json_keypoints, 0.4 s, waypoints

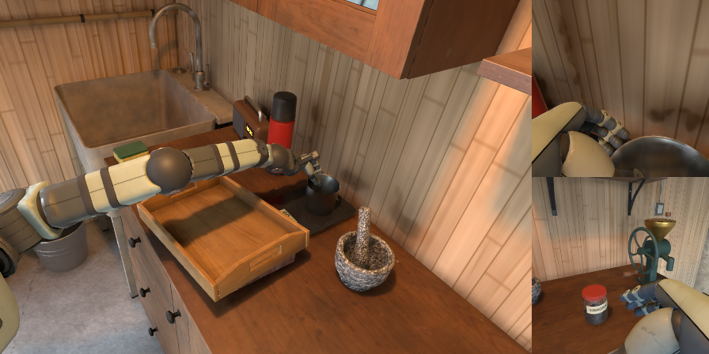R 492 -81 262, 14 75 -65, 99 -10 9, 81, tips 13 -10 103, 18 89 104, 3 90 105, -11 90 102. L 631 661 83, 69 6 -72, 9 -100 0, 36, tips 13 -15 104, 18 -64 105, 4 -63 105, -10 -63 102. Camera 587 -186 705, -10 79 -61, 98 19 8
{"right": {"points": [475.4, -171.1, 340.1, 442.1, -76.0, 257.7, 541.7, -86.2, 267.2], "thumb": [12.5, -10.3, 103.3], "index": [17.8, 89.0, 104.3], "middle": [3.3, 89.6, 105.3], "ring": [-10.6, 89.9, 102.2]}, "left": {"points": [548.2, 652.9, 169.0, 633.9, 632.8, 82.8, 628.6, 688.4, 82.6], "thumb": [12.5, -14.7, 104.3], "index": [17.5, -63.6, 105.3], "middle": [3.5, -62.7, 105.0], "ring": [-10.1, -62.8, 102.2]}}

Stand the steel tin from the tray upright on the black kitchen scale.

{"right": {"points": [475.6, -171.0, 340.1, 442.2, -76.0, 257.6, 541.9, -86.2, 267.0]}, "left": {"points": [538.4, 650.5, 198.2, 624.1, 630.4, 112.0, 618.8, 685.9, 111.9], "thumb": [12.2, -14.7, 104.5], "index": [17.3, -63.8, 104.7], "middle": [3.6, -63.0, 104.9], "ring": [-10.1, -63.3, 102.1]}}
